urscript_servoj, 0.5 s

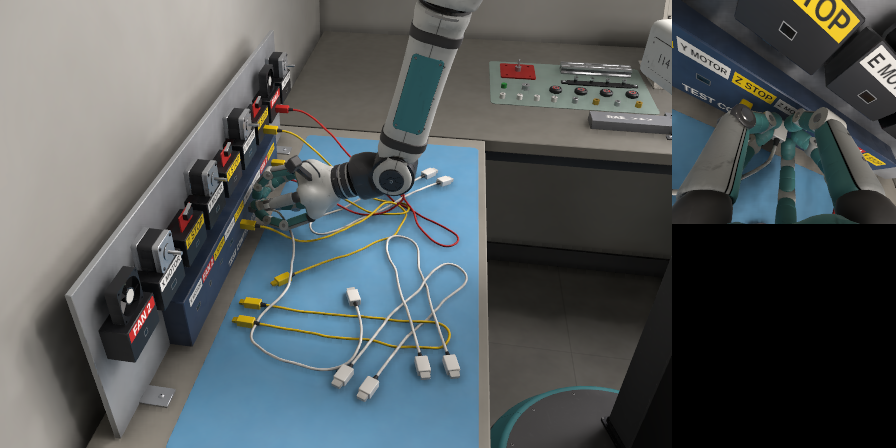R joints 19 77 91 1 -56 109, 732 -232 60, 87 -31 -38, -44 -85 -30, 20, tips 0 -18 145, 14 -4 144, 10 13 145, -7 18 145, -16 -11 146. Torso joints 896. Camera 723 708 688, -10 -80 -59, -99 14 -1
servoj([0.3280, 1.3407, 1.5878, 0.0206, -0.9727, 1.9022])
rq_move(223)
set_thumb([0.000, -0.018, 0.145])
set_index([0.014, -0.004, 0.144])
set_middle([0.010, 0.013, 0.145])
set_ring([-0.007, 0.018, 0.145])
set_little([-0.016, -0.011, 0.146])
set_torso([0.896])

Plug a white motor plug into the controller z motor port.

servoj([0.2842, 1.2346, 1.7771, 0.1186, -1.0416, 1.8763])
rq_move(185)
set_thumb([0.000, -0.031, 0.146])
set_index([0.030, -0.009, 0.147])
set_middle([0.018, 0.025, 0.147])
set_ring([-0.019, 0.025, 0.147])
set_little([-0.029, -0.009, 0.147])
